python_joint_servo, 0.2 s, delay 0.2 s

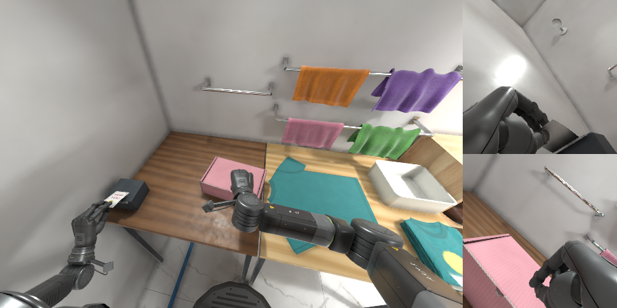R joints 50 17 -81 112 -9 -84 76, 453 50 914, 43 8 -90, 88 16 44, 0, tips 10 46 122, 21 49 125, 6 44 69, -10 41 61, -22 40 55. L joints -27 53 -16 72 58 81 3, 325 528 862, 99 7 -12, -12 -1 -99, 0, tips 15 -42 124, 24 -52 125, 6 -53 125, -10 -42 56, -22 -41 51. Torso joints 329. Base. Head 8 42. Camera 81 15 1426, 72 10 -68, 14 -99 0
right.servo_j([0.877, 0.294, -1.418, 1.962, -0.164, -1.474, 1.328])
right.gripper.move(0.000)
right.move_thumb(0.010, 0.046, 0.122)
right.move_index(0.021, 0.049, 0.125)
right.move_middle(0.006, 0.044, 0.069)
right.move_ring(-0.010, 0.041, 0.061)
right.move_little(-0.022, 0.040, 0.055)
left.servo_j([-0.464, 0.934, -0.284, 1.259, 1.011, 1.414, 0.047])
left.gripper.move(0.000)
left.move_thumb(0.015, -0.042, 0.124)
left.move_index(0.024, -0.052, 0.125)
left.move_middle(0.006, -0.053, 0.125)
left.move_ring(-0.010, -0.042, 0.056)
left.move_little(-0.022, -0.041, 0.051)
torso.move(0.329)
base.move(0.000, 0.000, 0.000)
head.move(0.140, 0.735)

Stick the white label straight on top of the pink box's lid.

right.servo_j([0.878, 0.294, -1.418, 1.963, -0.163, -1.475, 1.327])
right.move_thumb(0.012, 0.046, 0.122)
right.move_index(0.021, 0.048, 0.125)
right.move_little(-0.021, 0.040, 0.055)
left.servo_j([-0.511, 0.962, -0.265, 1.311, 1.038, 1.401, 0.019])
left.move_thumb(0.016, -0.055, 0.118)
left.move_index(0.022, -0.046, 0.123)
left.move_middle(0.005, -0.046, 0.122)
left.move_little(-0.021, -0.041, 0.051)
